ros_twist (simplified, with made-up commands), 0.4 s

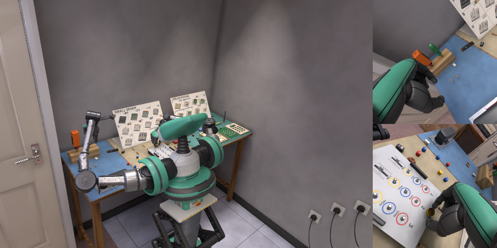R 545 -157 52, 2 1 -100, -20 98 0, 13, tips 15 27 124, 15 67 125, 7 43 74, -10 40 66, -21 39 59. L 472 329 291, 0 0 -100, -99 17 0, 18, tips 15 -24 125, 15 -70 125, 7 -43 74, -10 -40 66, -21 -39 60. Base. Camera -785 764 1065, 66 -60 -45, -63 -77 8

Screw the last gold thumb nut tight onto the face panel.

right_twist: {linear: {x: -0.002, y: 0.002, z: -0.005}, angular: {x: 0.00, y: -0.01, z: 1.77}}
right_gripper: {position: 0.013}
right_thumb: {thumb_x: 0.000, thumb_y: 0.000, thumb_z: 0.000}
right_index: {index_x: 0.000, index_y: 0.000, index_z: 0.000}
right_middle: {middle_x: 0.000, middle_y: 0.000, middle_z: 0.000}
right_ring: {ring_x: 0.000, ring_y: 0.000, ring_z: 0.000}
right_little: {little_x: 0.000, little_y: 0.000, little_z: 0.000}
left_twist: {linear: {x: 0.000, y: 0.000, z: 0.000}, angular: {x: 0.00, y: 0.00, z: 0.00}}
left_gripper: {position: 0.018}
left_thumb: {thumb_x: 0.000, thumb_y: 0.000, thumb_z: 0.000}
left_index: {index_x: 0.000, index_y: 0.000, index_z: 0.000}
left_middle: {middle_x: 0.000, middle_y: 0.000, middle_z: 0.000}
left_ring: {ring_x: 0.000, ring_y: 0.000, ring_z: 0.000}
left_little: {little_x: 0.000, little_y: 0.000, little_z: 0.000}
cmd_vel: {linear: {x: 0.000, y: 0.000}, angular: {z: 0.000}}
